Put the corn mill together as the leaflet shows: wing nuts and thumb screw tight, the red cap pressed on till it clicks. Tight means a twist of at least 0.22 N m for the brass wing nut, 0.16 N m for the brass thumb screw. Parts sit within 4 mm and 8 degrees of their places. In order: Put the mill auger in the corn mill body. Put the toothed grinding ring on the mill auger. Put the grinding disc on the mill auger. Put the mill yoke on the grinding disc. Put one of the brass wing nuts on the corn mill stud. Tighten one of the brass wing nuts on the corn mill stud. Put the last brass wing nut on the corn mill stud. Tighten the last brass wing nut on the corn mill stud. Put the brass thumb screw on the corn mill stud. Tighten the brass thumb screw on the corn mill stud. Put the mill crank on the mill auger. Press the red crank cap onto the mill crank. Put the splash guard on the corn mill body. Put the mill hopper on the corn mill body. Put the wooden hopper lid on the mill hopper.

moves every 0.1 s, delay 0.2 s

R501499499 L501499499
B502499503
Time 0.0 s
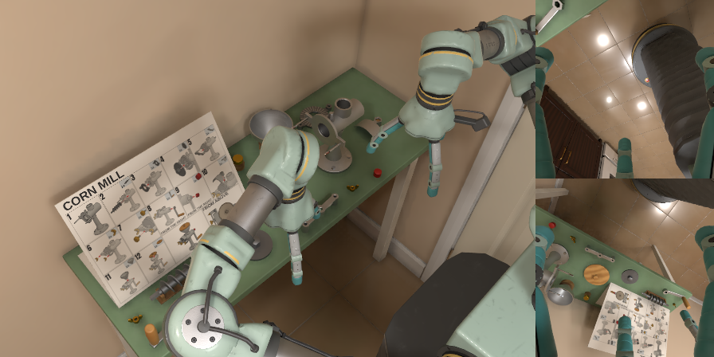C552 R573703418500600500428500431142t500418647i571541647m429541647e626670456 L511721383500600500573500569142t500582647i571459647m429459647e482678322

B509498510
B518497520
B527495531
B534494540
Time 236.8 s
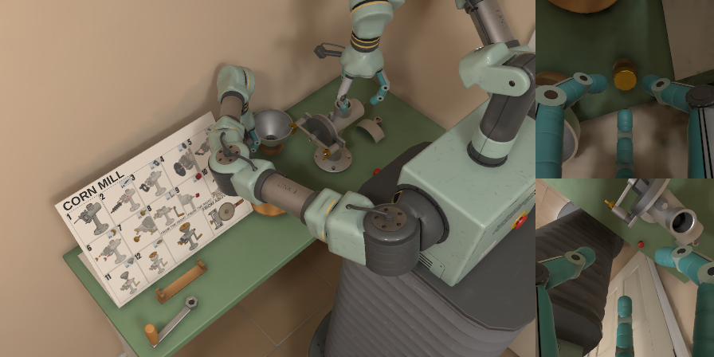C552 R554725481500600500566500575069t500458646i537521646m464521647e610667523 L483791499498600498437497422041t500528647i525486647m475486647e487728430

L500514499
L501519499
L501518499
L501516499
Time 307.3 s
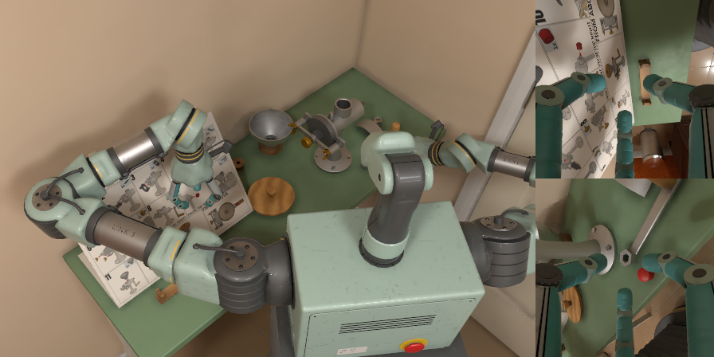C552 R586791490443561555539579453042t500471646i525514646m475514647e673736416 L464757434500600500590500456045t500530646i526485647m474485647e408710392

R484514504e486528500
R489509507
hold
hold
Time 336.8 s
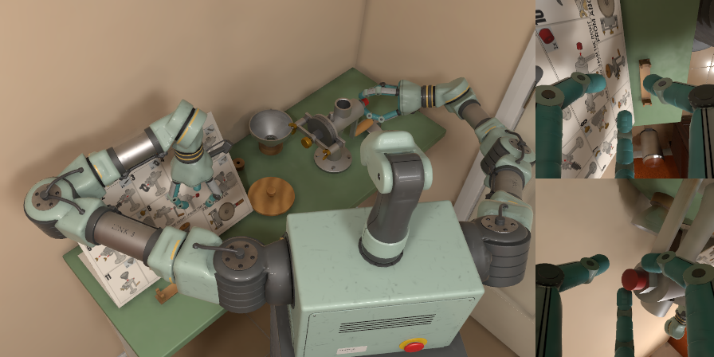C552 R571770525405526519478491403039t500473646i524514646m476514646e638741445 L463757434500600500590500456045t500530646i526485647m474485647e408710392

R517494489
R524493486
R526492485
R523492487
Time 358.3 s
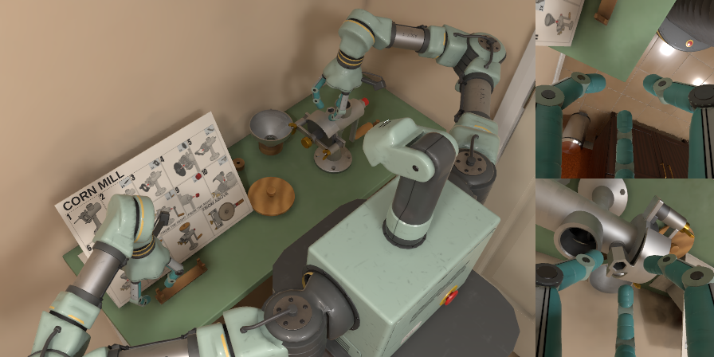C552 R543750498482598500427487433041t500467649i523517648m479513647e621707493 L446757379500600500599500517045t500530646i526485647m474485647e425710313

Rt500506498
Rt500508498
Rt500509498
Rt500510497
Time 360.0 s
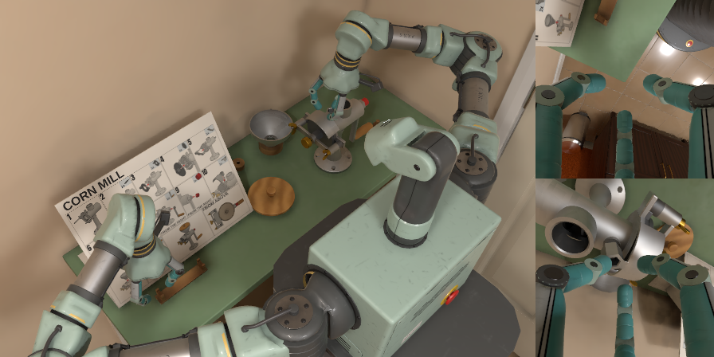C552 R542750497482598501427488433031t500477646i520512647m480512647e621707493 L446757379500600500599500517045t500530646i526485647m474485647e425710313

R497497496
R497498495499499501500
hold
hold
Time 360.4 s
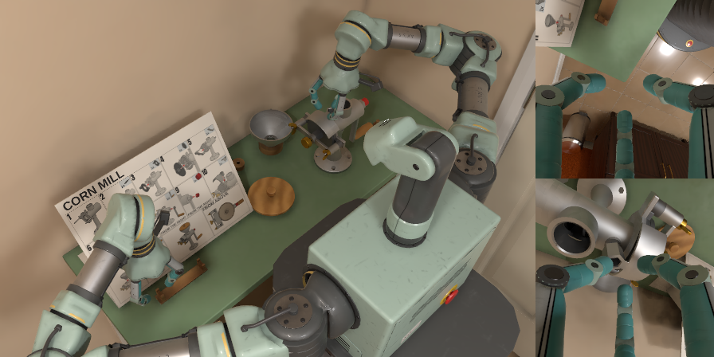C552 R542750497483599501427488433031t500477646i520512647m480512647e621707493 L446757379500600499599500517045t500530646i526485647m474485647e425710313

Rt500512496
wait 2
R495497493
R493496490t500513495
R493496490
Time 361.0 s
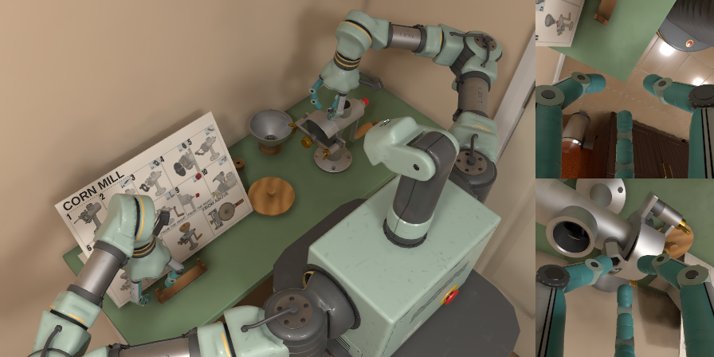C552 R542750497483598501427488433031t500477647i520512647m480512647e621707493 L446757379500600500599500517045t500530646i526485647m474485647e425710313

hold
Rt500518493
Rt500519492
R496497494t500520492
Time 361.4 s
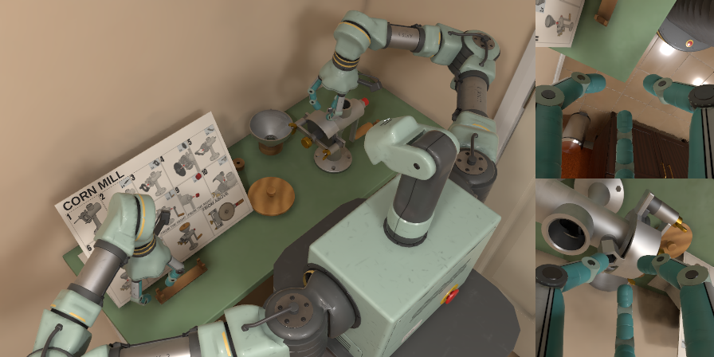C552 R541749496483599501427488433034t500472648i520512647m480512647e619706494 L446757379500600499599500517045t500530646i526485647m474485647e425710313

Rt500521491
Rt500522491
Rt500523490
R496498494
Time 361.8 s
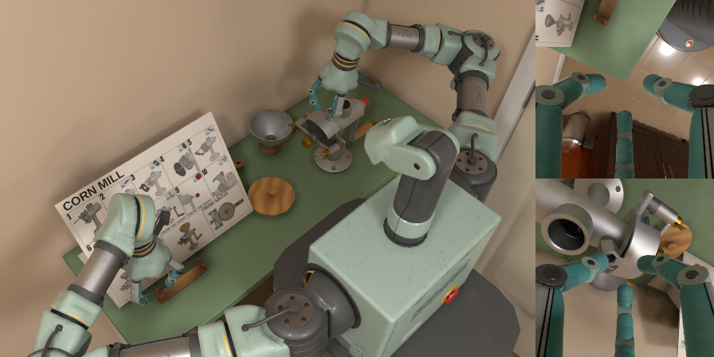C552 R541749496483599501427488433034t500473648i520512647m480512647e619706494 L446757379500600499599500517045t500530646i526485647m474485647e425710313

R496499494t500524489
R496500495
R496501495t500525489
R496503495t500525488
R496505495t500525488
R496507494
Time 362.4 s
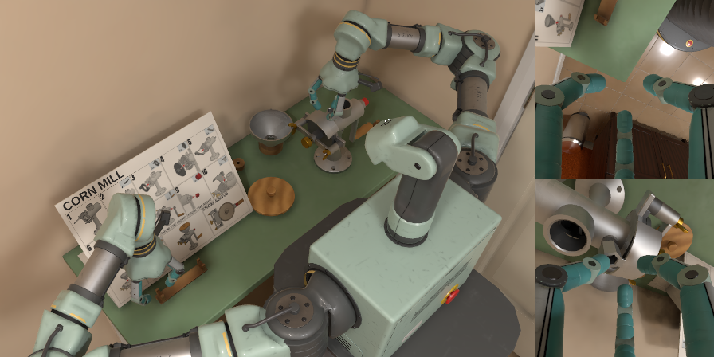C552 R542750497483599502427489433032t500475647i520512647m480512647e620707494 L446757379500600500599500517045t500530646i526485647m474485647e425710313

R495508494t500524489
R498498498500500500500
hold
Rt500522490
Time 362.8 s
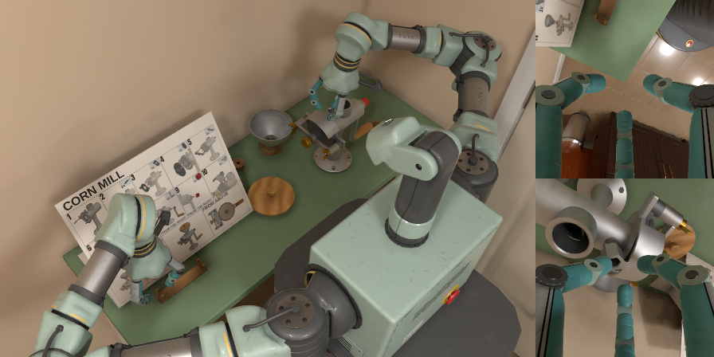C552 R542751497484599503426490433030t500478646i520512647m480512647e620707494 L446757379500600500599500517045t500530646i526485647m474485647e425710313

hold
Rt500520491
hold
Rt500519491
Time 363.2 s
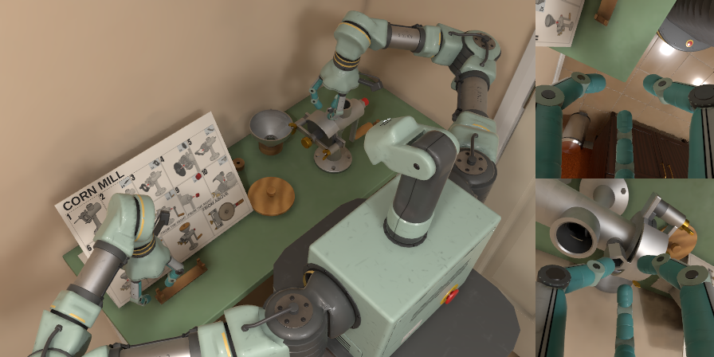C552 R542750498484599503426490433029t500480646i520512647m480512647e620706494 L446757379500600499599500517045t500530646i526485647m474485647e425710313

Rt500518492
hold
R496498494t500517492
R495497492t500517492
R494496491t500516492
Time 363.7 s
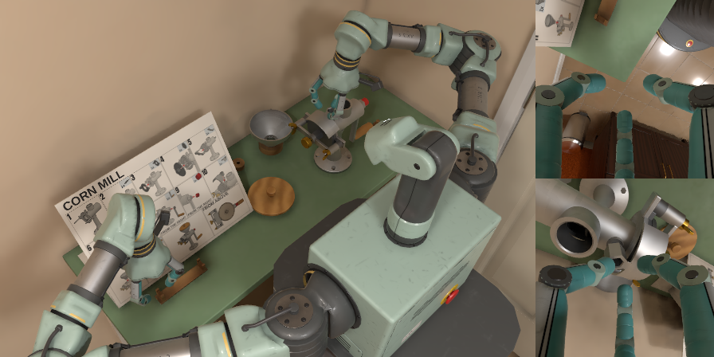C552 R542750498484599503426490433029t500480646i520512647m480512647e620706494 L446757379500600500599500517045t500530646i526485647m474485647e425710313

R493495489
R492496489t500517492
Rt500494503
Rt500485507
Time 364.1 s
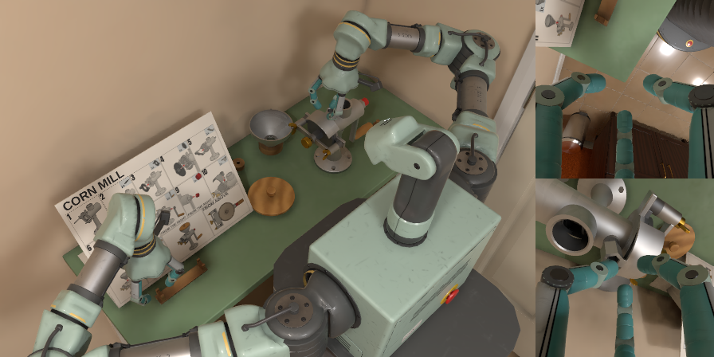C552 R540749496483599502427489433020t500493640i520512647m480512647e618706494 L446757379500600500599500517045t500530646i526485647m474485647e425710313

Rt500485506
hold
hold
hold
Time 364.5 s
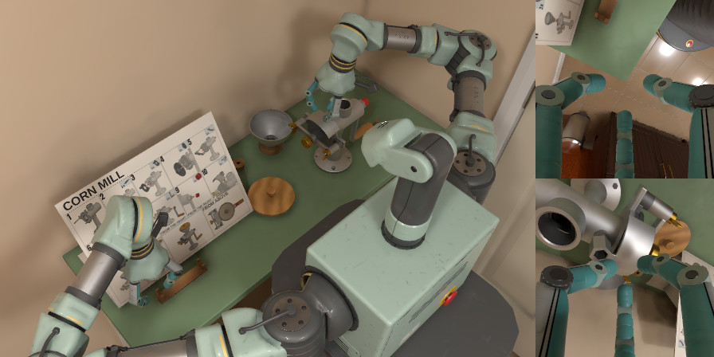C552 R540749495483599502427489433029t500479646i520512647m480512647e618706494 L445757379500600500599500517045t500530646i526485647m474485647e425710313

hold
R501499500
R503500502
R505501503
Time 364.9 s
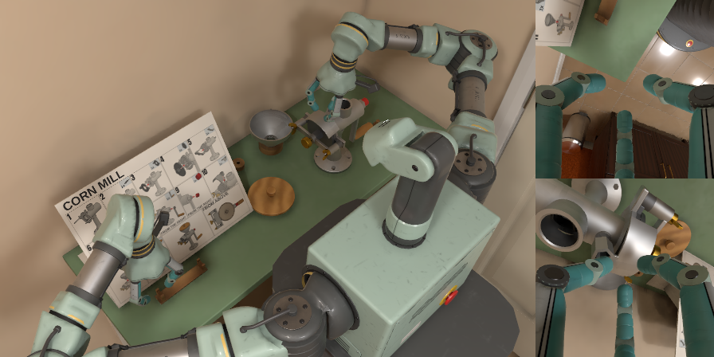C552 R540749495483599502426489433031t500478646i520512647m480512647e619706494 L445757379500600500599500517045t500530646i526485647m474485647e425710313

R505501503
R504501502
R503502501
R502503500
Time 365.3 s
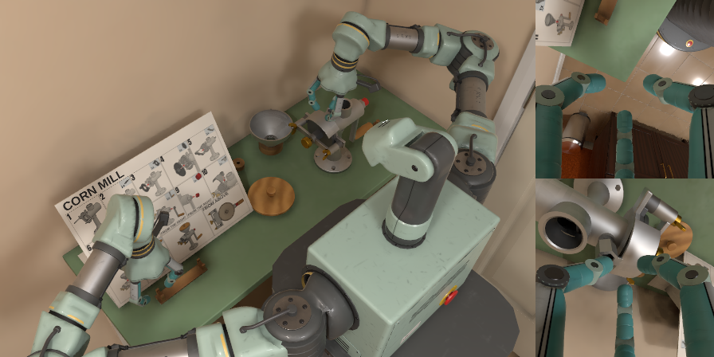C552 R541750496483599502426489433031t500478646i520512647m480512647e620707494 L445757379500600500599500517045t500530646i526485647m474485647e425710313

R502505500
R501506499
R501507499t500499501
R501506499
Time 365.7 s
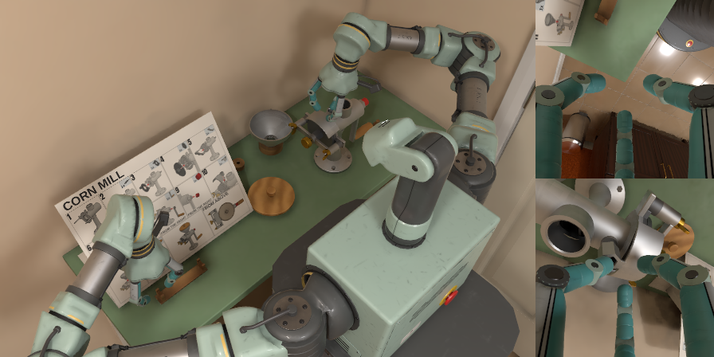C552 R541751497483599502426489433030t500478646i520512647m480512647e620708493 L445757379500600500599500517045t500530646i526485647m474485647e425710313

R501505499
R501504499
Rt500499500
hold
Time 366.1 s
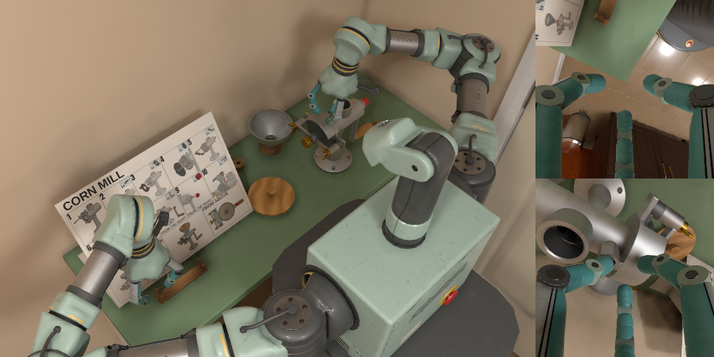C552 R541753497483599503427489433030t500478646i520512647m480512647e621708493 L445757379500600500599500517045t500530646i526485647m474485647e425710313

Rt500498501
hold
R501502499
R501494499t500497502
R501483499
R500474499t500497501
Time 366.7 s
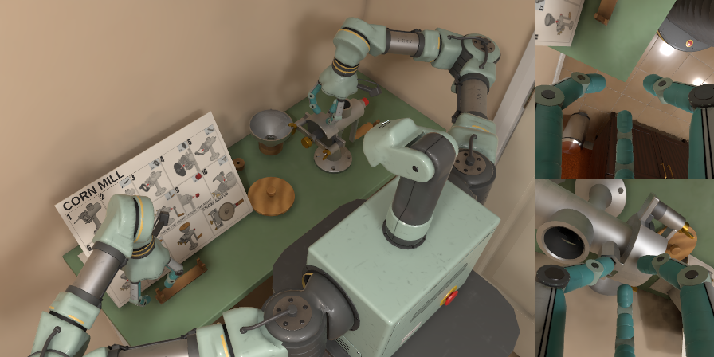C552 R541753497483599503427489433030t500478646i520512647m480512647e621708493 L445757379500600500599500517045t500530646i526485647m474485647e425710313

R500472499t500499500
R501480498t500501499
R501489499
hold
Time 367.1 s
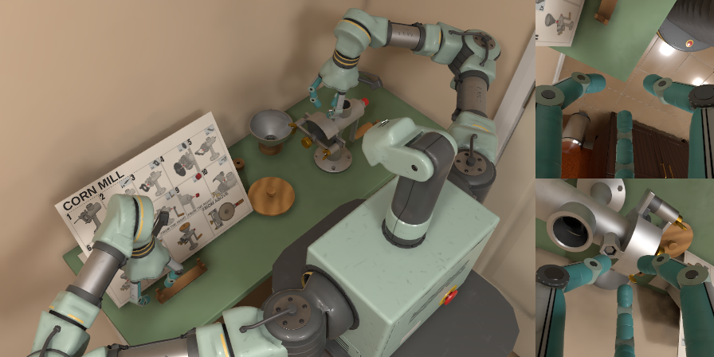C552 R541746497483599502426489433032t500475647i520512647m480512647e620705494 L445757379500600500599500517045t500530646i526485647m474485647e425710313

hold
hold
hold
hold
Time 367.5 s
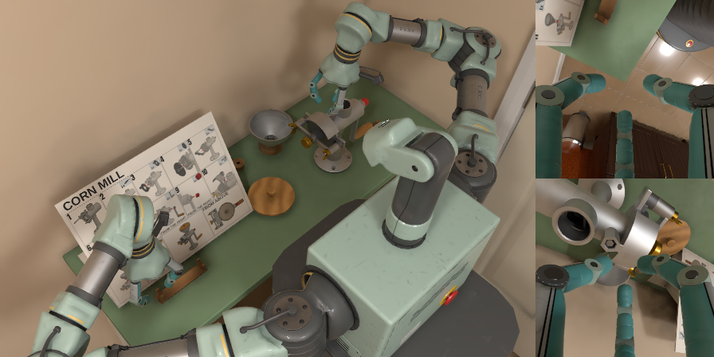C552 R541744497483599502426489433031t500477647i520512647m480512647e619704494 L445757379500600500599500517045t500530646i526485647m474485647e425710313

hold
R502499499
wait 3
R495498502500500499500t500494500i505503500m495503500
R489498506500500498500t500486500i512507500m488507500
